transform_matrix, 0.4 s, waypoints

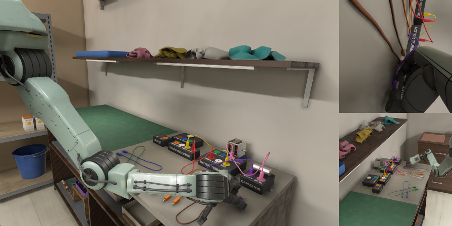R 583 -518 8, 71 -40 -58, 49 87 0, 9, tips 22 36 129, 23 76 131, 8 52 89, -13 49 80. Base. Camera -25 -810 468, 65 72 -25, 75 -66 3
matrix: -0.508 0.494 0.706 0.583 0.285 0.870 -0.403 -0.518 -0.813 -0.003 -0.582 0.008; gripper: 0.009; thumb: 0.022 0.036 0.129; index: 0.023 0.076 0.131; middle: 0.008 0.052 0.089; ring: -0.013 0.049 0.080
base: 0.000 0.000 0.000

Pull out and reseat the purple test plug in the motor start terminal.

matrix: -0.509 0.492 0.707 0.583 0.285 0.871 -0.401 -0.518 -0.812 -0.003 -0.583 0.005; gripper: 0.000; thumb: 0.023 0.047 0.124; index: 0.026 0.066 0.126; middle: 0.008 0.052 0.084; ring: -0.013 0.049 0.075
